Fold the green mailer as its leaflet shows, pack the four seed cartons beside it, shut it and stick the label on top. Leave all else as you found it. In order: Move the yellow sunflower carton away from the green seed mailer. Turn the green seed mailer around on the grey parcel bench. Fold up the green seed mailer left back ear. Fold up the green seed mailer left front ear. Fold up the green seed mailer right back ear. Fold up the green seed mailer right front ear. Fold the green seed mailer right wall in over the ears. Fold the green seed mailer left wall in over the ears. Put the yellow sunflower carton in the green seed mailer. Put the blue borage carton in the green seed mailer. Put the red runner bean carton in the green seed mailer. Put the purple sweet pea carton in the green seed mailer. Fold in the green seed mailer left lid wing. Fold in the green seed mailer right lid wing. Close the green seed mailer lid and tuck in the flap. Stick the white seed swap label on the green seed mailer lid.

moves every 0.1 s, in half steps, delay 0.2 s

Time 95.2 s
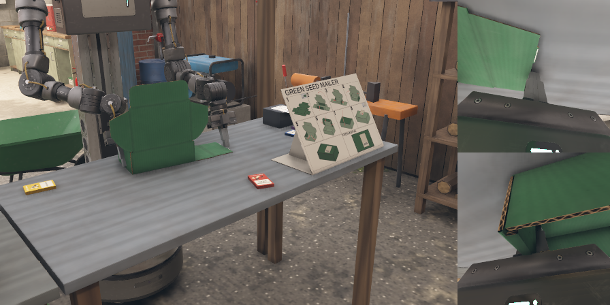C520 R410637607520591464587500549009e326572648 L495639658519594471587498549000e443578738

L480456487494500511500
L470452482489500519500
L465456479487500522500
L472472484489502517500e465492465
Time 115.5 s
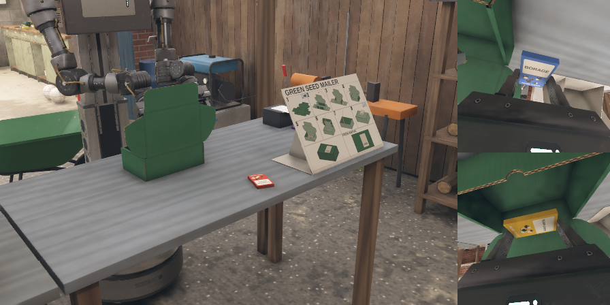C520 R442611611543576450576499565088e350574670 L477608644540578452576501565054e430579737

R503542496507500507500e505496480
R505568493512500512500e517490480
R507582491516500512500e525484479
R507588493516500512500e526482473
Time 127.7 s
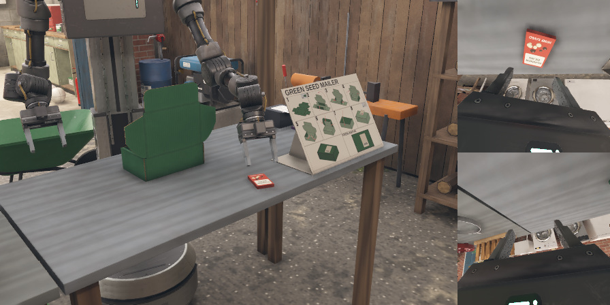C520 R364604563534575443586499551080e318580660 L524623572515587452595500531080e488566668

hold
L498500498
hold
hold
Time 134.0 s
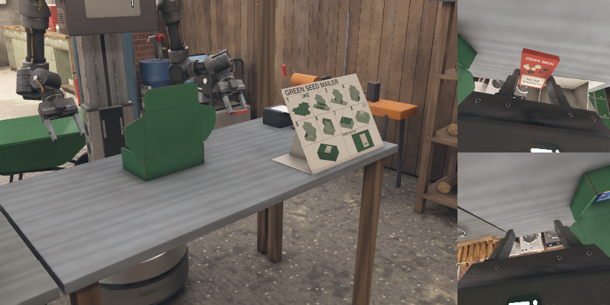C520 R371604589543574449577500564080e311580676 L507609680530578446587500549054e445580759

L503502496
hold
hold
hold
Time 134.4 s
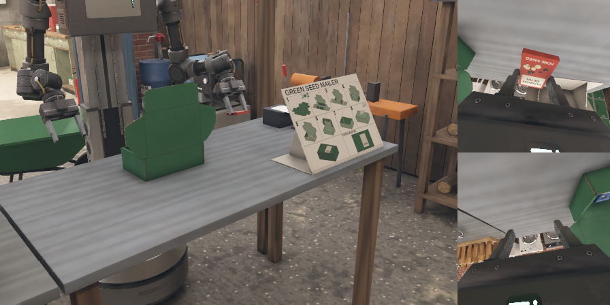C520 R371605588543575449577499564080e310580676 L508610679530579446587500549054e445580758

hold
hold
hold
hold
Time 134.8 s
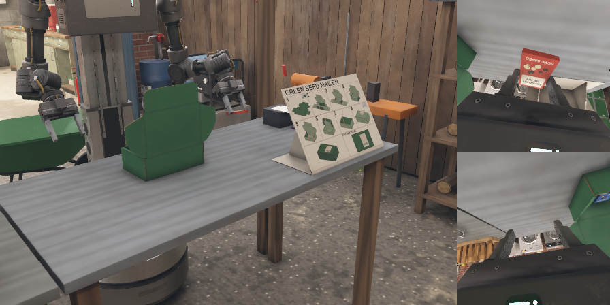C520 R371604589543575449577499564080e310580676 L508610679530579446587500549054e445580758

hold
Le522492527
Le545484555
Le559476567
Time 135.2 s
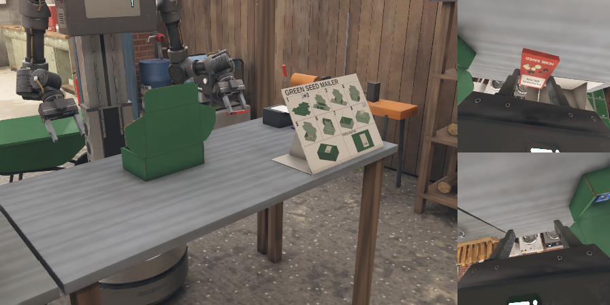C520 R371604589543575449577499564080e310580676 L508610679530579446587500549054e446579760

Le563470566
Le568466560
Le571462555
L498498498e572460547
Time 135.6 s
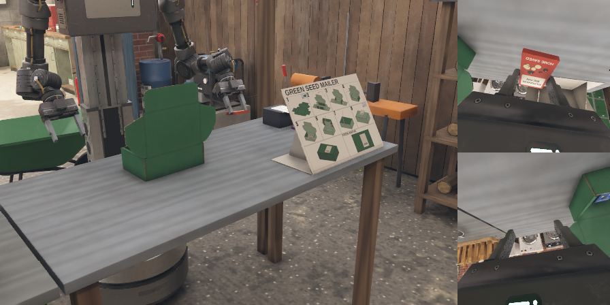C520 R371604589543575449577500564080e310580676 L508610679530579446587500549054e455576770

L484496484496504501500e554468532
L467494465490508503500e515490508
L444490441481510503500e476514486
L424488422477514503500
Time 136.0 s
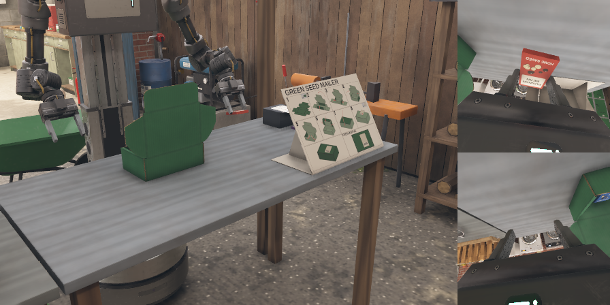C520 R371604588543575449577499564080e310580676 L507610678530579446588500548054e468569778

L412484410473516504500
L411484406473516504500
L411488404477514503500
L409494404486514502500
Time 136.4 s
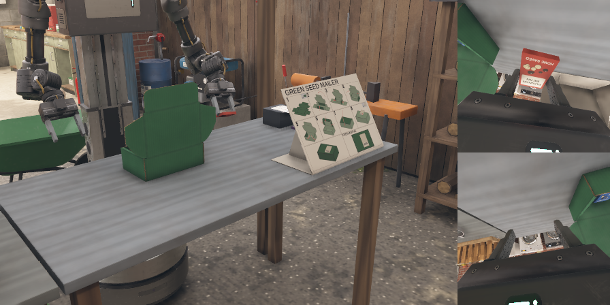C520 R371604589543575449577499564080e310580676 L491607662521569431592510538054e458575771

L407502404500510500500
L407508406514508498500
L407512406523504497500
L407514406525504496500
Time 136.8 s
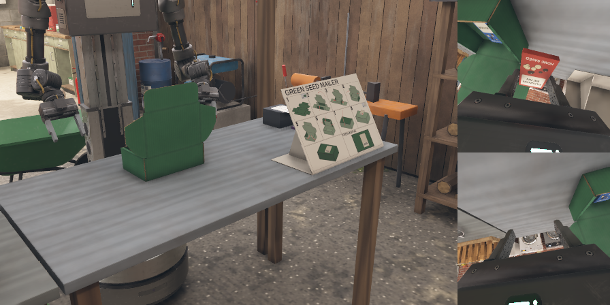C520 R371604589543575449577500564080e310580676 L473607643514565425595513530054e445580755

L406516408525504496500e503500385
L408518408525506496500e528490377
L418532413529504496500e519480369
L429548419533504499500e491472367
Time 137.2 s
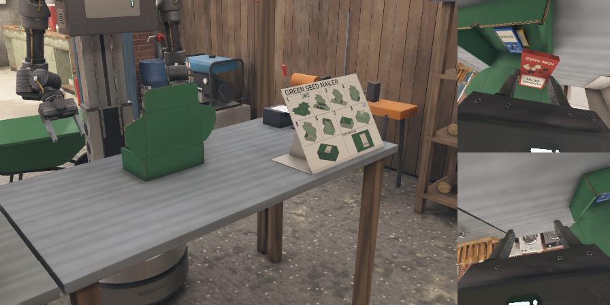C520 R370604588543575449577499564080e310580676 L457609626514575435596507528054e442581738

L456570439534502503500
L483590465533502507500
L500586488523500507500e480486455
L502564500509500505514e497494481
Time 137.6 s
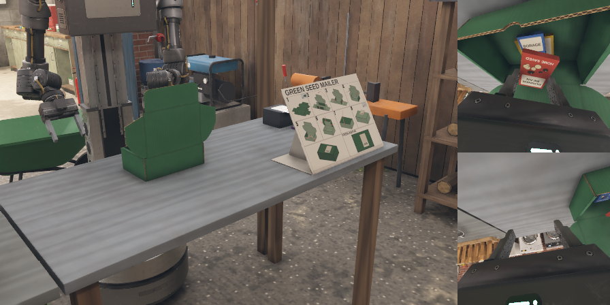C520 R371604588543575449577499564080e310580676 L443621609513588454596499526054e439575710

L504534503
L502514502
hold
hold
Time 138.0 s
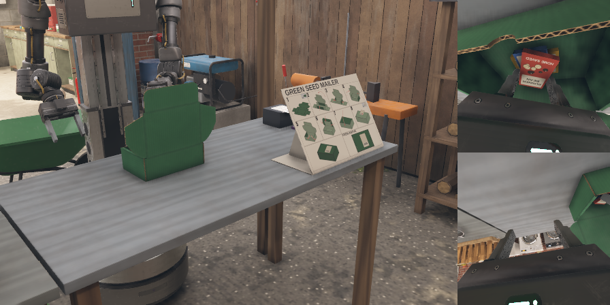C520 R371604589543575449577500564080e310580676 L443632609511591461597500526068e439575707

hold
hold
L499474504
L497446508
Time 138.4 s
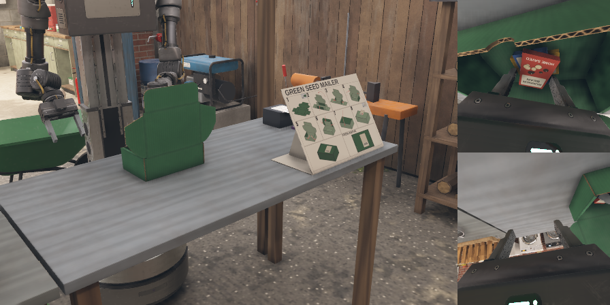C520 R370604588543575449577499564080e310580676 L443632609511591461597500526068e439575708

L498414516
L508400527500500500512
L536408546494496497500
L565432564487494494500
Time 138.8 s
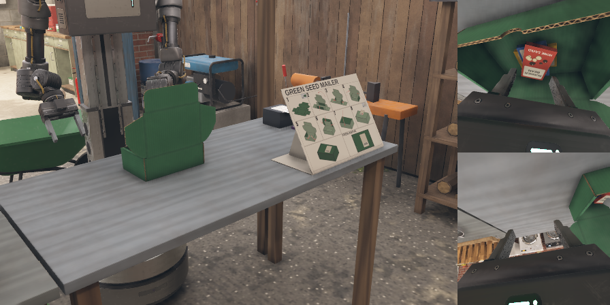C520 R371604588543575449577499564080e310580676 L442623610510591460596500526068e441575709

L590464578483492493500
L601484581483492493500
L605496582483492493500
L604496580483492493500
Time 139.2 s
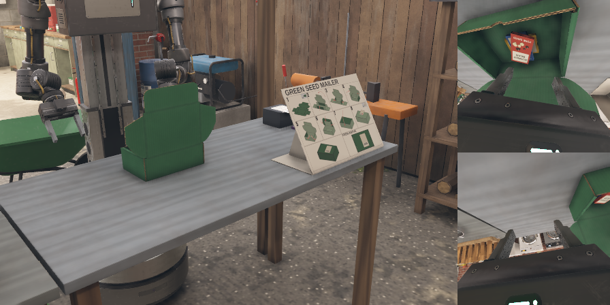C520 R371604588543575449577499564080e310580676 L456608623515587453595500530080e450579727

L604496578481492493500
L606496578481490493500
L609500585483490491500
L607500584483492491500
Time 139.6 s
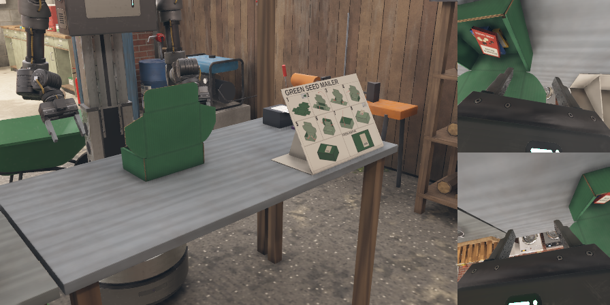C520 R371604589543575449577499564080e310580676 L473607636520581445594500534080e438581738

L605502584483492493500
L606502580484492496500
L608502578494490497500
L608504574504490499500
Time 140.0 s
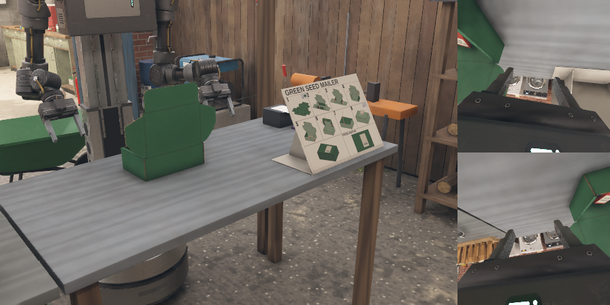C520 R371604588543575449577499564080e310580676 L497607655528571436592500540080e431581741

L607506570512490502500
L609506568514490502500
L611506569514490502500
L613508569514490502500
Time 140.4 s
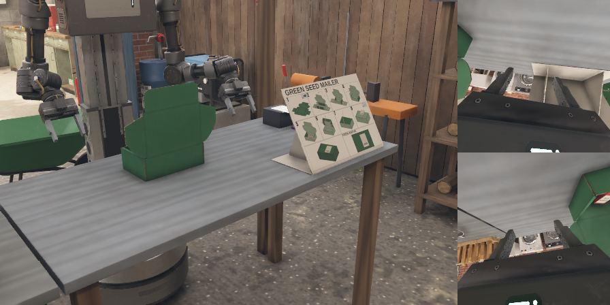C520 R371604589543575449577499564080e310580676 L519608669533573440589498546080e449580747

L611510571514490502500e585478516
L609510570514488500500e577476513
L607514570512488502500e575472515
L605520572511488506500e578468517
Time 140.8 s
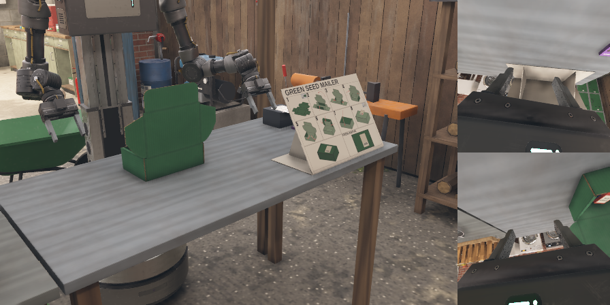C520 R371604589543575449577499564080e310580676 L538609681535578448586495551080e463577750

L602530576510486512500e581462514
L600538577512486516500e583456510
L596540575510484516500
L589540570510486516500
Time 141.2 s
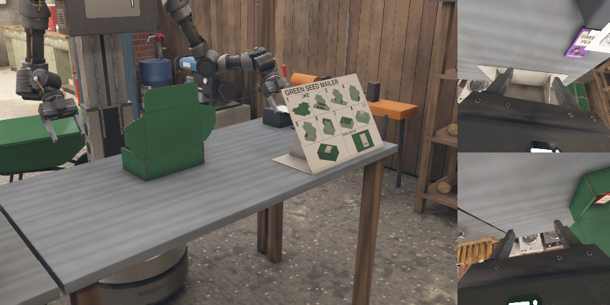C520 R371604589543575449577499564080e310580676 L561615697535584458581495559080e483569753

L571534557508488513500
L552524544507492509500
L529514524503494505500
hold
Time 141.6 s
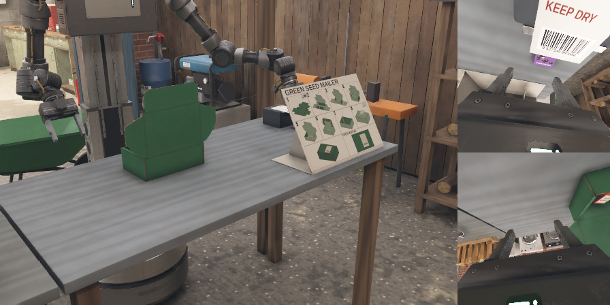C520 R371604589543575449577500564080e310580676 L577622709530589465576500565080e495561754

hold
L498498500
hold
L500510498502500500500
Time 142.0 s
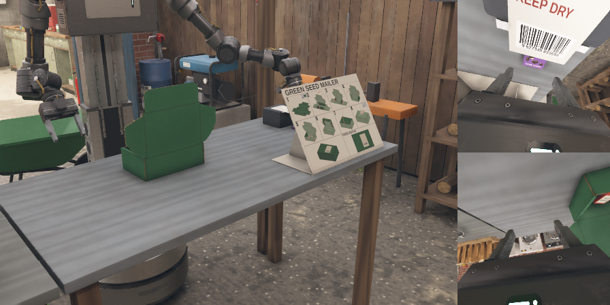C520 R371604589543575449577499564080e310580676 L580623712529590467575500567080e499557753

L503528494507500505500
L503548492509500507500
L503562492511500510500
L503560496509500507500
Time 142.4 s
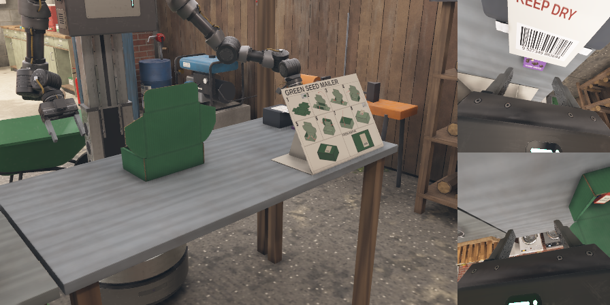C520 R371604589543575449577499564080e310580676 L580627711527591470575500567080e501556751

L502546498505500505500
L500528502
L498512502502500500500
hold
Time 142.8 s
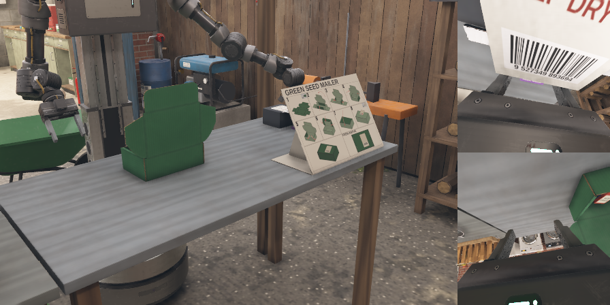C520 R371604588543575449577499564080e310580676 L581637710523594474575500566080e505552745

hold
L500500500500500500470
hold
hold
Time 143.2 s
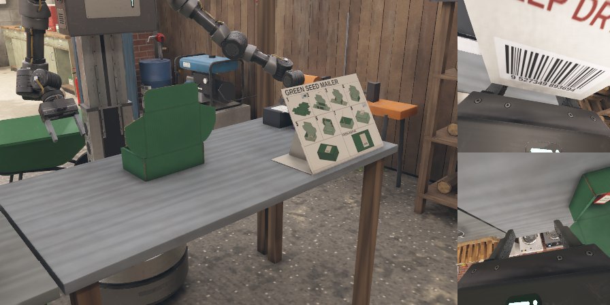C520 R371604589543575449577499564080e310580676 L581638710523594475575500566080e506551744

hold
hold
hold
L500500500500500500494
hold
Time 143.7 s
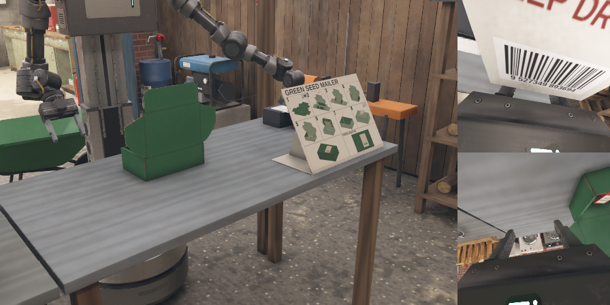C520 R371604589543575449577499564080e310580676 L581639710523594475575500566055e506551744

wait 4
Le510488503
Le518478505
L500500500e522474503
Le518478501
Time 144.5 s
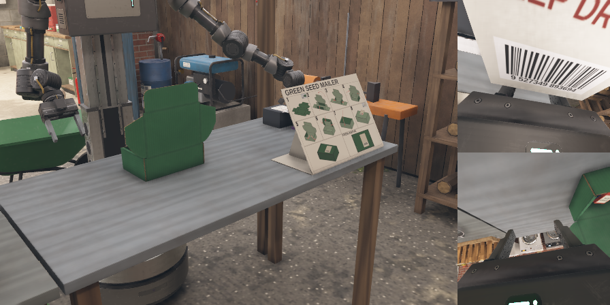C520 R371604588543575449577499564080e310580676 L581638711523594475575500566054e508549745

Le516480498
Le517480496
Le515480494
Le513482494
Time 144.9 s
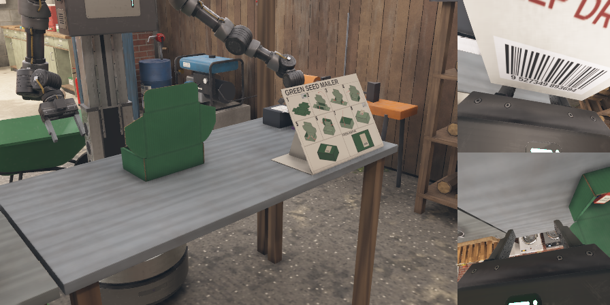C520 R371604589543575449577499564080e310580676 L581639710523594475575500567054e511545744

L497488493
L493468479
L477454464496500497500
L459452452491500493500e467530576
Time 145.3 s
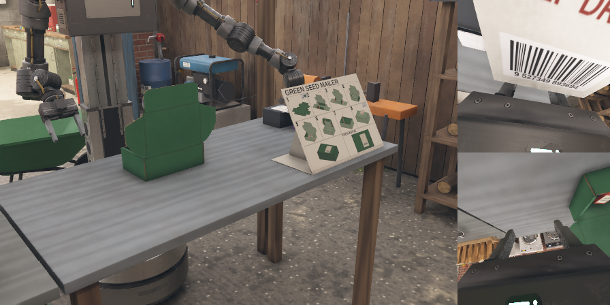C520 R371604588543575449577499564080e310580676 L581637709523594475575500567054e512543745

L437456444485502490500e456536579
L422456436482502487500
L411454428478500487500
L402454425478500485500
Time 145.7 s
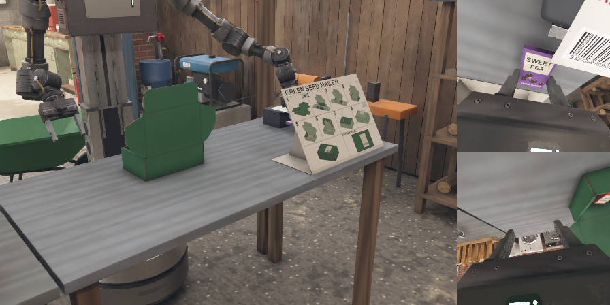C520 R371604589543575449577499564080e310580676 L572628700528591469575500566054e507549758

L398456424478500485500
L393462430480502487500
L392466434483504489500
L390470439487508492500
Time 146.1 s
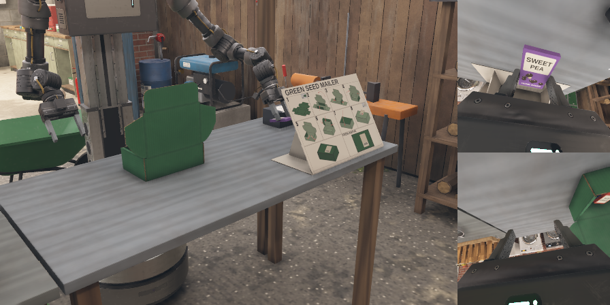C520 R371604589543575449577499564080e310580676 L549618684537582455575502566054e491559771

L387474441487508494500
L383478443487508494500
L383478445489508494500
L383478445489508492500
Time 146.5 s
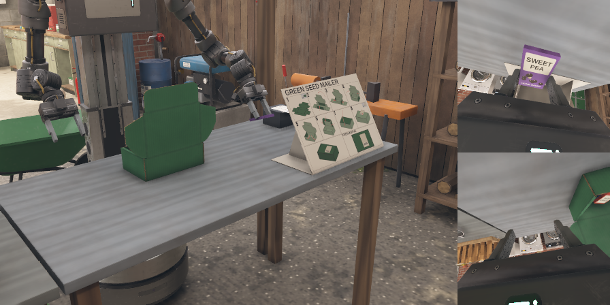C520 R371604589543575449577499564080e310580676 L530614674538576448578504563054e483564772

L383476445489508492500
L383478445489508494500
L385478443489508494500
L384482439491510495500
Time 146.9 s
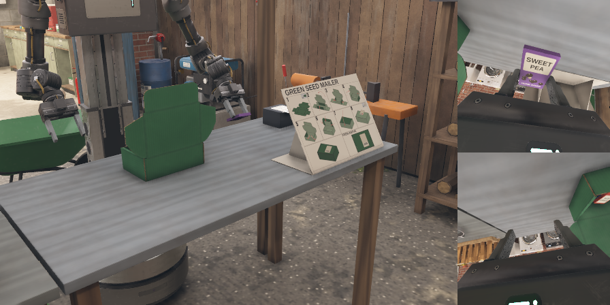C520 R371604589543575449577499564080e310580676 L507609663538570440582505558054e469571771

L386488435493510495500
L393496428502512498500
L398504421514516502500e449524404
L405510413521518505500e472516387
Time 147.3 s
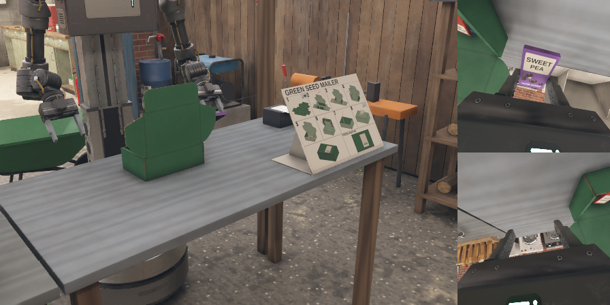C520 R371604589543575449577499564080e310580676 L484606650536566434585506552054e452578764

L406514410523518505500
L408516408523518505500
L408514410521518505500
L408514410521520505500
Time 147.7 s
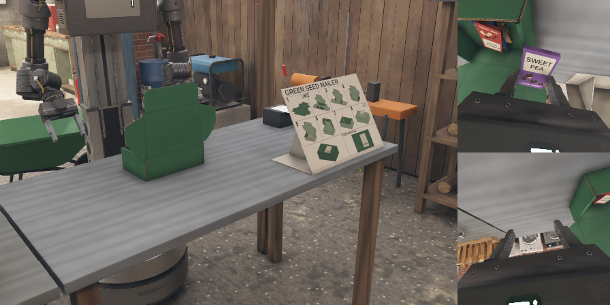C520 R371604588543575449577500564080e310580676 L464608633526575439591502542054e445581744

L413514417521518505500
L428510429517514507500
L445508446513512506500
L468504471
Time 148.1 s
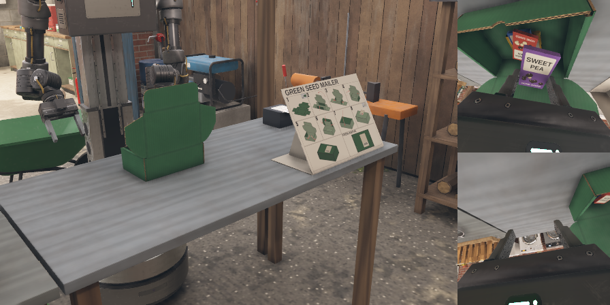C520 R371604588543575449577499564080e310580676 L445611614516585449596500529054e440578716

hold
L498500502500500500500
hold
L502500500
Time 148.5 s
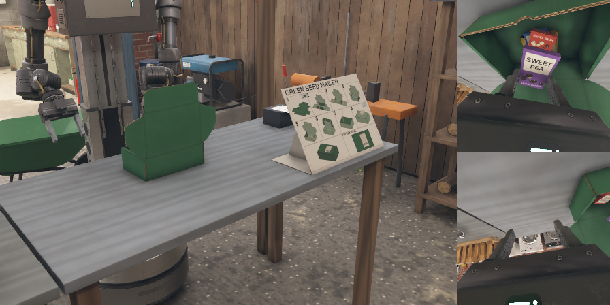C520 R371604588543575449577499564080e310580676 L441612611513587452597500526054e437576711

hold
hold
Le518500503
Le534500505
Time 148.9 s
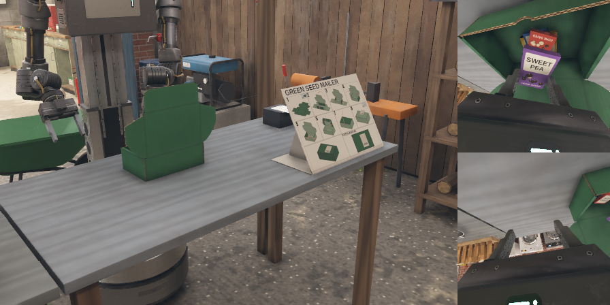C520 R371604588543575449577499564080e310580676 L441612611513587452597500526054e437576711

Le542500506
Le538498505
L498502500e532498503
L501518494508500503500e505496491
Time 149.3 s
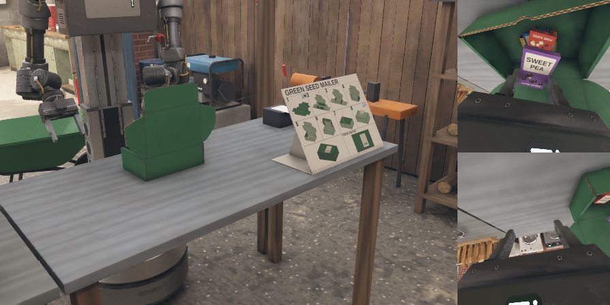C520 R371604588543575449577499564080e310580676 L441612611514587452596500526054e445576712

L503540490515500506500
L506562487523502507500
L506574487525502506500
L505564491518500505500e491484464
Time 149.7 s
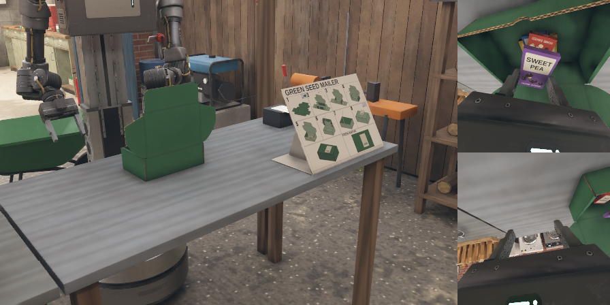C520 R371604589543575449577499564080e310580676 L442617609511590458596500526054e445575710

L503546496508500503514e503492482
L502524500
hold
L500500500
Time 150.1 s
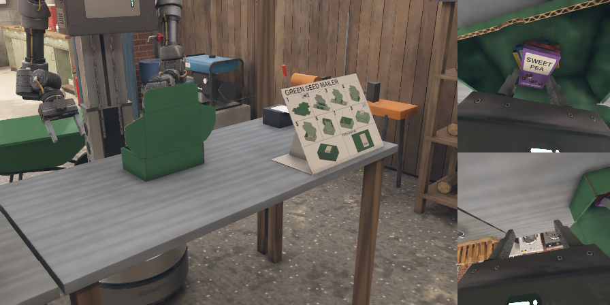C520 R371604588543575449577499564080e310580676 L443629608509594467597500526068e442573703

hold
hold
hold
hold
